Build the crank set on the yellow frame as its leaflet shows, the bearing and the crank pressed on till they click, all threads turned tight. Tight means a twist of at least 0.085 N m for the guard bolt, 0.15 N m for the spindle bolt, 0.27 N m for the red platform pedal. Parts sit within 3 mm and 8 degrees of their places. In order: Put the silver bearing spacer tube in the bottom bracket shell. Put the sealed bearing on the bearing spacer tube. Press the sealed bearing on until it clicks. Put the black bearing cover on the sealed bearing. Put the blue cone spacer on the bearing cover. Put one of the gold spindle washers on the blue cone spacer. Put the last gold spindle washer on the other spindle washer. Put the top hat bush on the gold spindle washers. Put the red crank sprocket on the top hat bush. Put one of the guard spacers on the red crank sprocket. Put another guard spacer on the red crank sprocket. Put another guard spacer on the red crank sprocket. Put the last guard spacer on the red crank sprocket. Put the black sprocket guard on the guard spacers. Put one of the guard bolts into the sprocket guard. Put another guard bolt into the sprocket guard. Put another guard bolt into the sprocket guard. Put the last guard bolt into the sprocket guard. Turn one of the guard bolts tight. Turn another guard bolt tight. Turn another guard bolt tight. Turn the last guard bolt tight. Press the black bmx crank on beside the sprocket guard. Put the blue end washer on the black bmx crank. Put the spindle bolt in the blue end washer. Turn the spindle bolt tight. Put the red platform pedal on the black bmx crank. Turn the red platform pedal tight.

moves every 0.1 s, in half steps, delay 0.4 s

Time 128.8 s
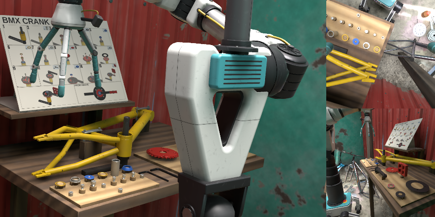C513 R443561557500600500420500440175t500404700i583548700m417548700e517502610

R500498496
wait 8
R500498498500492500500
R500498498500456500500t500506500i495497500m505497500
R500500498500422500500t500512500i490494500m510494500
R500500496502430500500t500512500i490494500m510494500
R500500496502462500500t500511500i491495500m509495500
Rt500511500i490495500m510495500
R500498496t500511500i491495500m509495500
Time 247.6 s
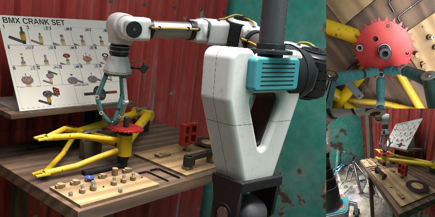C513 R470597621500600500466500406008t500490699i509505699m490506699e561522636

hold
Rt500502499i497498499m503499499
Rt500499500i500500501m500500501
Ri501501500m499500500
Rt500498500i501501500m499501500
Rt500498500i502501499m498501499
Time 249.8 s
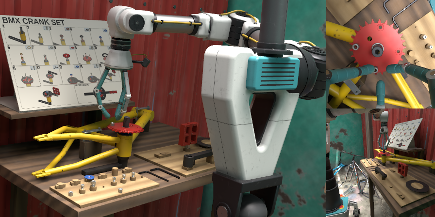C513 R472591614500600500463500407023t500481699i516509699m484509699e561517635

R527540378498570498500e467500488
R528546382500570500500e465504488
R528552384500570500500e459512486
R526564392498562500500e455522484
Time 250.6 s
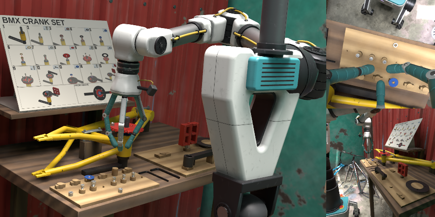C513 R481604575500600501411500455023t500481699i516509699m484509699e552517631

R502526494
hold
hold
hold
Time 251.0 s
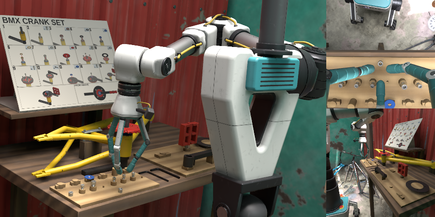C513 R484616564500600500404500473023t500481699i516509699m484509699e545523629

hold
R500510500
R500522500
R502536500
R502542498
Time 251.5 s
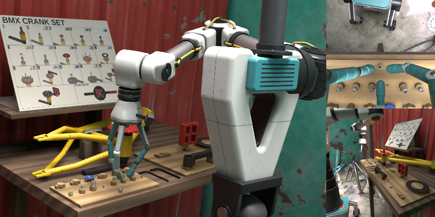C513 R484618563500600499404500472023t500481699i516509699m484509699e544525629

R500538498502502500500
R500528498
R500516496
R500510496
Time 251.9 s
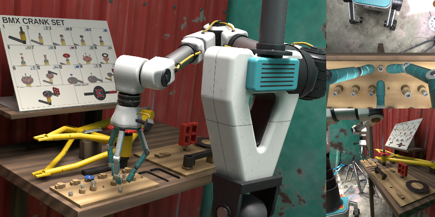C513 R484622564500600499404500472023t500481699i516509699m484509699e544527629

hold
hold
hold
Rt500503500i498499500m501499500
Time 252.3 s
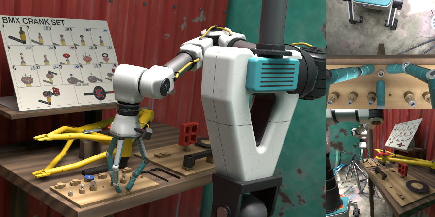C513 R484628564500600500404500473023t500481699i516509699m484509699e543531629

Rt500505500i496498500m503498500
Rt500505500
Rt500505500i496498500m503498500
Rt500505500i496498500m503498500
Rt500505500m503498500
Rt500505500i496498500m503498500
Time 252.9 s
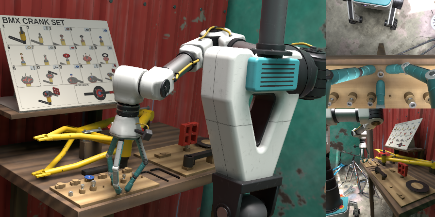C513 R484628564500600500404500473017t500485699i513507699m486508699e543531629

Rt500502499i497498499m502499499
Rt500503498i495497498m505498498
hold
hold
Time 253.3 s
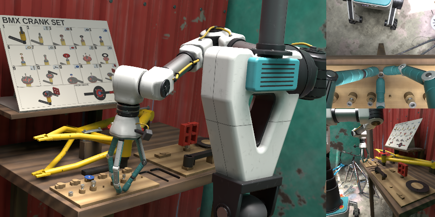C513 R484628564500600500404500473009t500491700i510506700m489506699e543531629

hold
R500496498
R500490498
R500482498
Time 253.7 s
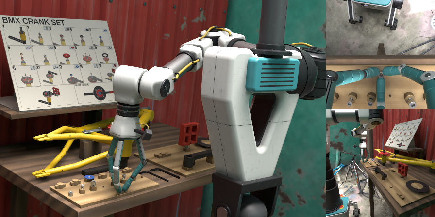C513 R484628564500600500404500473008t500491699i509505699m489506699e543531629

R500474500
R500458504
R501440512500502500500e522456507
R504420534
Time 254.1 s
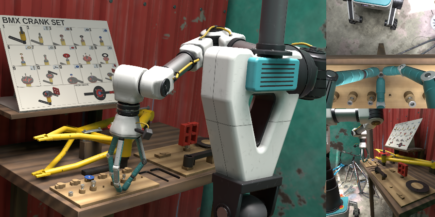C513 R484627564500600500404500473008t500491699i509505699m489506699e543531629

R507408558500504500500
R510410582
R511420598500504500500
R514432607500504498500
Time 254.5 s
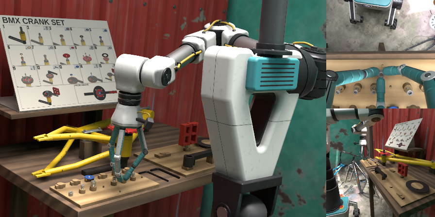C513 R484619566500600500403500474008t500491699i509505699m489506699e545526630

R514442611500504498500
R514450615500504498500
R514458617502504500500
R515464619502504500500i495498498m504497499e565494511
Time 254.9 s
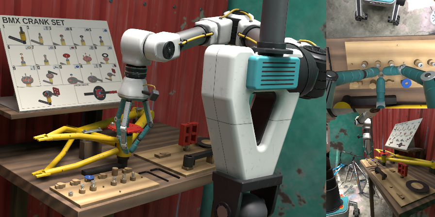C513 R486604581499600500403499476008t500491699i509505699m489506699e558517634

R514470615502504500500e554492507
R511476594502504500500e544498506
R508484566502504500500
R504490540
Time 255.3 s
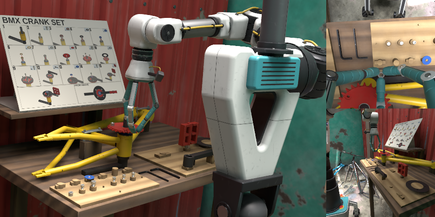C513 R489594605500600499402500479008t500491699i509505699m489506699e575514637

R503494524502504498500
R501496512
hold
hold
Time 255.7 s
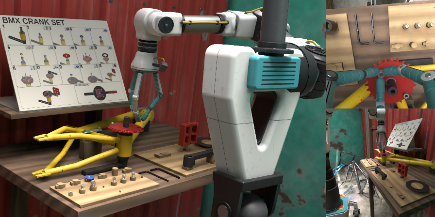C513 R491592619500600499402500481008t500491699i509506699m489506699e580514638

hold
R500506494500500502500
R500514494
R502518494i496497498m505498498
R500516496
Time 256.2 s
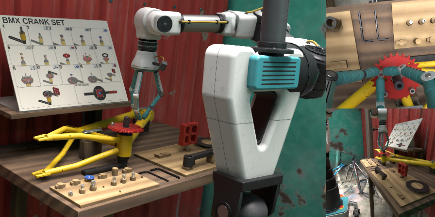C513 R491591622500600500402500482008t500491699i509506699m489506699e581514638

R500514496
R500512496
R500508498
R500506498
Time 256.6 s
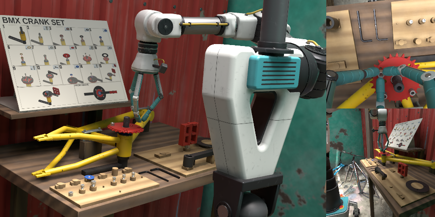C513 R491594621500600500402500482008t500491699i509506699m489506699e581516639

R500504498
R500502496
R500500496
hold
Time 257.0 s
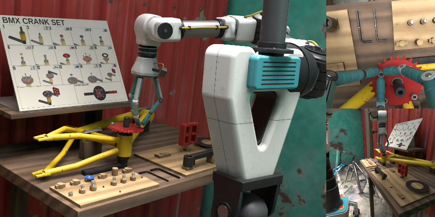C513 R491596621500600500402500482008t500491699i509505699m490506699e581517639

hold
hold
R500500498
R500502498
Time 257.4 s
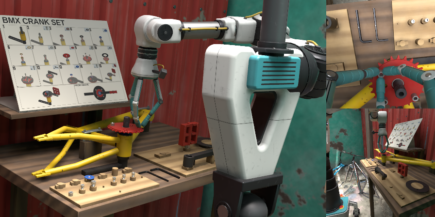C513 R491597621500600500402500482008t500491699i509505699m490506699e581517639

R500504496
hold
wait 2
Rt500502500i496498499m504498499
Rt500501500i499499500m501499500
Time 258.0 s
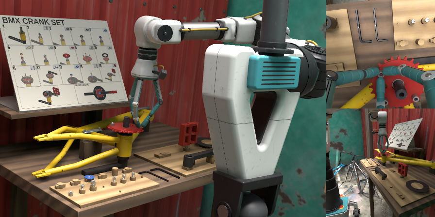C513 R491598621500600500402500482008t500491699i509505699m490506699e581518639

Rt500499500i501500500m499500500
Ri501501500m499501500
Rt500498500i502501500m498501500
Rt500498500i502501500m498501500
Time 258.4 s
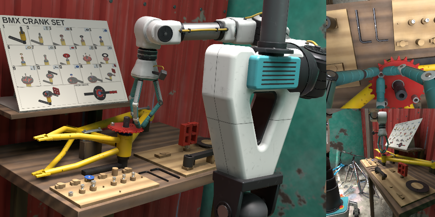C513 R491598621500600500402500482008t500491699i509505699m490506699e581518639

Rt500497500m499501500
hold
Rt500498500
hold
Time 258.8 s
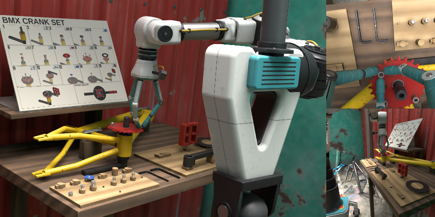C513 R491598621500600500402500482012t500489699i511506699m488507699e581518639

hold
R500484498t500496500i504502500m497502500
R498470496
R493448486m498501500
R484438471e485466491
R469450440e461462486
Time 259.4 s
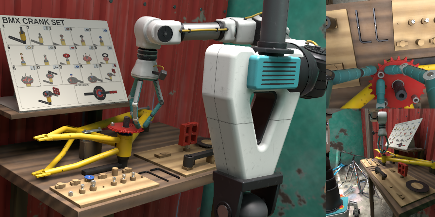C513 R491598621500600500402500482017t500485699i512507699m487508699e581518639

R453472408500498500500
R442496389500496498500
R440508383500494498500
R440520383
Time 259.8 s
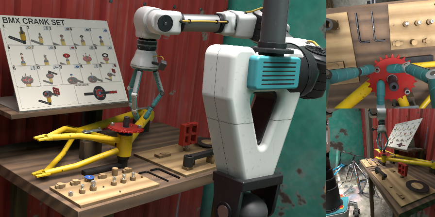C513 R489588617499600500402499482024t500482699i516509699m484509699e578512637

R440526385500496500500e406504469
R442532387500496502500e408506465
R442536389500494502500e408514463
R442542389e410520459
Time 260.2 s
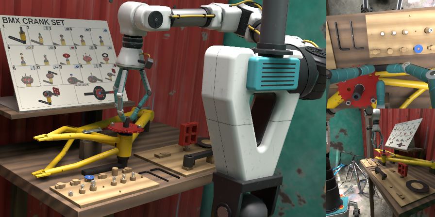C513 R478589597501600500402501479024t500482699i516509699m484509699e561510633

R442546391500496500500e409522453
R444550393500496500500
R446556395500494502500
R451564401
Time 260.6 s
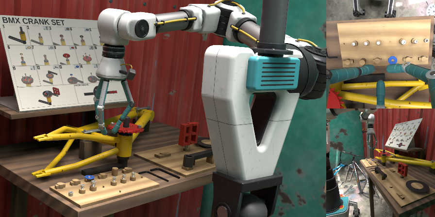C513 R469595579500600501403500477024t500482699i516509699m484509699e548511628

R455570412500496502500
R469566438
R482554463
R493536484e490520493
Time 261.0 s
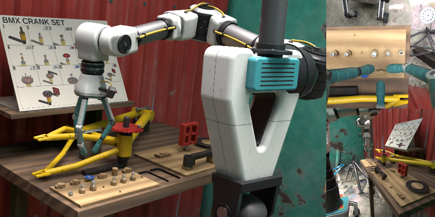C513 R458604560501600501403501474024t500482699i516509699m484509699e530515618

R500524494e496508496
R500512498e500504500
hold
hold
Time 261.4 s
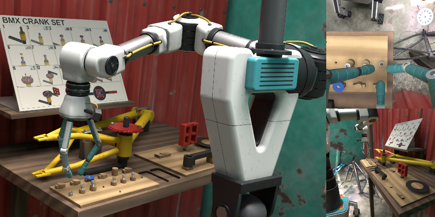C513 R453616550501600501404501473024t500482699i516509699m484509699e520523609

hold
hold
R500508496
R502520496
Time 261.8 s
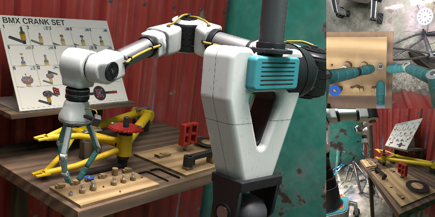C513 R453618550500600501404500473024t500482699i516509699m484509699e519524609

R502534498
R502542498
R502538498498500500500
R500526498
R500516498
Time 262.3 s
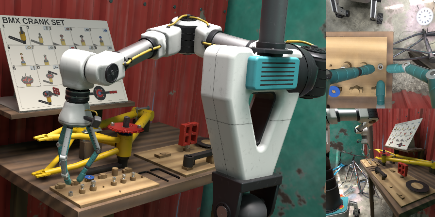C513 R453621550500600501404500473024t500482699i516509699m484509699e519526609

R500510498
hold
hold
hold
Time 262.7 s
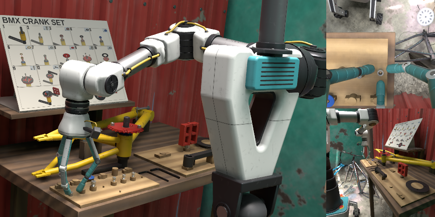C513 R453627550500600500404500473024t500482699i516509699m484509699e519530609

Rt500503500i498499500m502499500
Rt500505500i496498500m504498500
Rt500505500i496498500m504498500
Rt500505500i496498500m504498500
Rt500505500i496498500m504498500
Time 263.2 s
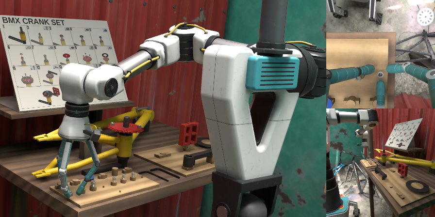C513 R453628550500600500404500473023t500482699i516509699m485509699e519530609

Rt500505500i496498500m504497500
Rt500501500i496498500m500499500
Rt500503498i496498498m504498498
Rt500504498i495497497m506497497
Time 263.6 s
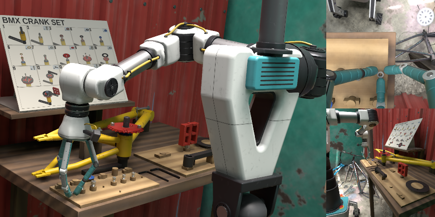C513 R453628550500600500404500473011t500489699i511506699m489507699e519530609

Ri496497498
Ri495497498m505497498
hold
hold
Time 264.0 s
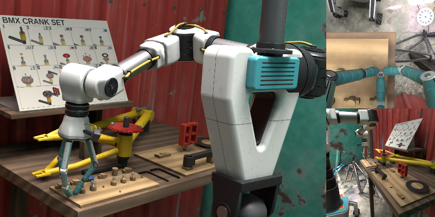C513 R453628550500600500404500473008t500490699i509506699m490506699e519530609

R500494498
R500490498
R500484498
R502476500
R504464508
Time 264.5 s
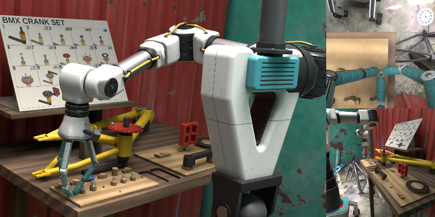C513 R453628550500600500404500473008t500490699i510505699m491506699e519530609

R511450521500498500500
R520438545500496500500e538458532
R532432568
R539434582500496498500
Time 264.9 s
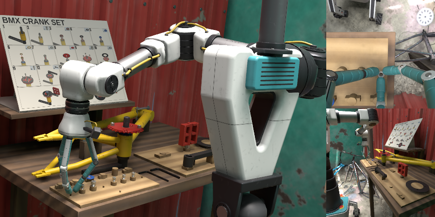C513 R453625550500600500404500473008t500490699i510505699m491506699e520528610

R543438590500494498500
R545444594
R545448596502496500500
R545452596502496500500e580476544
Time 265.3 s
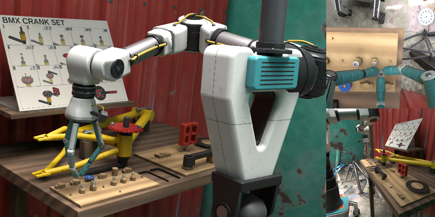C513 R457614559500600500404499471008t500490699i510505699m491506699e529520618

R545454598502496498500e582474540
R545456598500496498500
R545456598500494498500
R545460596
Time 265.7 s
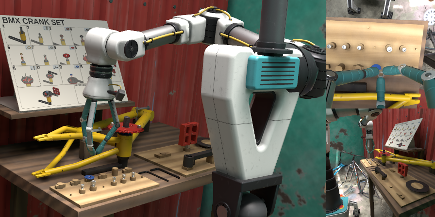C513 R466604577500600500405499468008t500490699i510505699m491506699e544516627

R543462594502496500500
R536470576502496500500
R525478553502496500500e543492510
R516486531502496498500
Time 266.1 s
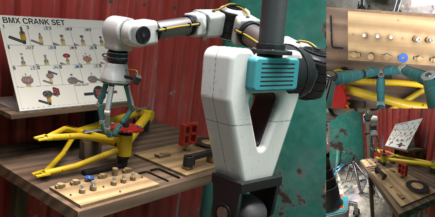C513 R474597595500600499406500465008t500490699i510505699m491506699e559513633

R509490518502496498500
R504494508
hold
hold
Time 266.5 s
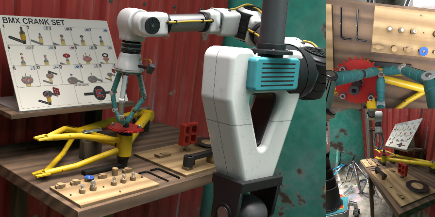C513 R480592609499600500407499463008t500490699i510505699m491506699e568512635

hold
R500508498
R502516498i494498498
R502518498
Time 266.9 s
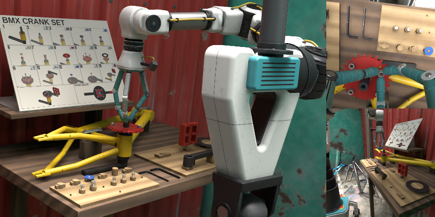C513 R481591610500600500408500462008t500490699i510505699m491506699e569511636

R500514498
R500512498
R500512496
R500510496
R500508496
